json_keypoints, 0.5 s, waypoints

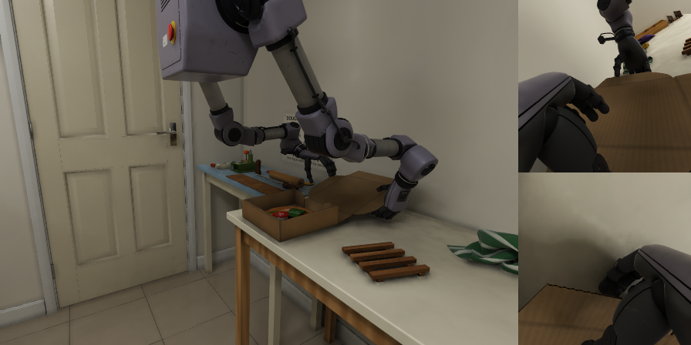R 588 -118 67, 20 92 -34, -6 -33 -94, 60, tips 15 9 124, 24 84 125, 5 84 126, -14 85 122, -36 85 109. L 542 147 100, 10 -44 -89, -36 82 -44, 80, tips 15 1 124, 25 -94 125, 5 -94 125, -15 -94 122, -38 -93 108. Base. Camera -250 -736 370, 48 85 -22, 87 -49 2
{"right": {"points": [564.7, -228.4, 107.7, 590.8, -104.7, 104.9, 585.6, -131.0, 29.9], "thumb": [15.1, 9.5, 124.3], "index": [23.9, 84.0, 125.1], "middle": [5.0, 84.2, 125.6], "ring": [-14.2, 84.7, 121.9], "little": [-36.1, 85.1, 109.4]}, "left": {"points": [529.9, 200.1, 206.9, 523.7, 188.2, 77.6, 560.2, 106.3, 122.1], "thumb": [15.0, 1.0, 124.1], "index": [24.8, -94.0, 125.5], "middle": [5.0, -94.0, 125.0], "ring": [-15.0, -94.4, 121.6], "little": [-37.7, -92.9, 107.7]}, "base": [0.0, 0.0, 0.000]}

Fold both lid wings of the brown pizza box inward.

{"right": {"points": [564.5, -228.6, 108.0, 590.5, -104.9, 104.9, 585.1, -131.2, 30.2], "thumb": [15.2, 9.4, 124.3], "index": [23.5, 84.2, 125.1], "middle": [5.0, 84.9, 125.7], "ring": [-14.5, 84.4, 121.5], "little": [-35.7, 84.6, 109.5]}, "left": {"points": [538.2, 203.3, 196.9, 540.9, 195.9, 67.1, 568.6, 110.4, 111.2], "thumb": [15.1, 1.1, 124.1], "index": [24.8, -94.2, 125.4], "middle": [5.0, -94.2, 125.0], "ring": [-15.0, -94.5, 121.6], "little": [-37.6, -93.1, 107.8]}, "base": [0.1, 0.1, 0.000]}
